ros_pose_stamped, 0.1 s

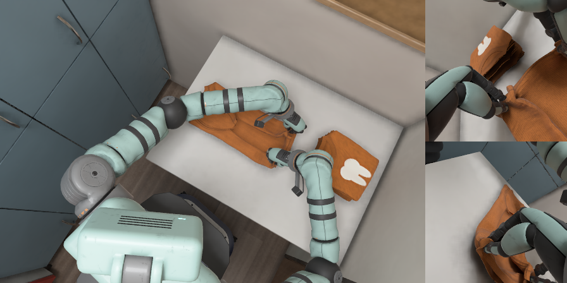R 463 -59 59, 0 0 -100, -9 100 0, 0, tips 12 29 106, 17 41 105, 3 42 105. L 584 -42 57, 7 -4 -100, -22 97 -5, 0, tips 12 -28 105, 18 -39 104, 3 -38 104. Base. Camera 189 -42 1146, 18 15 -97, 66 -75 0
right_pose: {position: {x: 0.4633, y: -0.0590, z: 0.0588}, orientation: {x: -0.045, y: 0.999, z: -0.001, w: 0.001}}
right_gripper: {position: 0.0001}
right_thumb: {thumb_x: 0.0115, thumb_y: 0.0291, thumb_z: 0.1058}
right_index: {index_x: 0.0169, index_y: 0.0413, index_z: 0.1052}
right_middle: {middle_x: 0.0031, middle_y: 0.0423, middle_z: 0.1051}
left_pose: {position: {x: 0.5844, y: -0.0417, z: 0.0574}, orientation: {x: -0.114, y: 0.993, z: -0.024, w: 0.031}}
left_gripper: {position: 0.0000}
left_thumb: {thumb_x: 0.0122, thumb_y: -0.0280, thumb_z: 0.1048}
left_index: {index_x: 0.0182, index_y: -0.0387, index_z: 0.1044}
left_middle: {middle_x: 0.0026, middle_y: -0.0384, middle_z: 0.1045}
base: {forward: 0.0000, left: 0.0000, turn_left: 0.000}

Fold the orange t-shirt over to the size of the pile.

right_pose: {position: {x: 0.4629, y: -0.0555, z: 0.0642}, orientation: {x: -0.041, y: 0.999, z: -0.001, w: 0.001}}
right_gripper: {position: 0.0000}
right_thumb: {thumb_x: 0.0142, thumb_y: 0.0525, thumb_z: 0.0970}
right_index: {index_x: 0.0163, index_y: 0.0294, index_z: 0.1002}
right_middle: {middle_x: 0.0037, middle_y: 0.0373, middle_z: 0.1026}
left_pose: {position: {x: 0.5836, y: -0.0376, z: 0.0636}, orientation: {x: -0.114, y: 0.993, z: -0.024, w: 0.031}}
left_gripper: {position: 0.0005}
left_thumb: {thumb_x: 0.0141, thumb_y: -0.0460, thumb_z: 0.0986}
left_index: {index_x: 0.0159, index_y: -0.0275, index_z: 0.0996}
left_middle: {middle_x: 0.0038, middle_y: -0.0338, middle_z: 0.1019}
base: {forward: 0.0000, left: 0.0001, turn_left: 0.000}
